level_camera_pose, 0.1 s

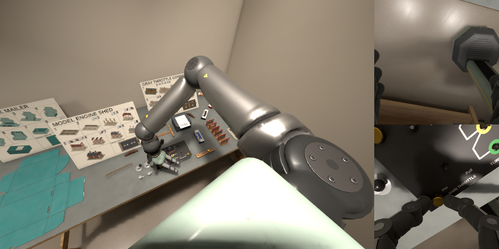R -153 681 292, 0 100 2, 99 0 -17, 13, tips 0 -16 145, 23 103 129, 0 16 147, -23 102 130. L -547 357 -134, 0 100 0, 82 0 57, 126, tips 0 76 145, 23 -74 147, 0 -74 147, -23 -74 147. Base. Head -34 49. Camera 740, 0 75 66, 100 0 0
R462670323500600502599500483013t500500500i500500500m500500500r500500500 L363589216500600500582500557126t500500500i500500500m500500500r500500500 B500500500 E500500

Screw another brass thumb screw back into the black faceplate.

R462670323500600501600500490010t500504500m500501500r500501499 L363589217
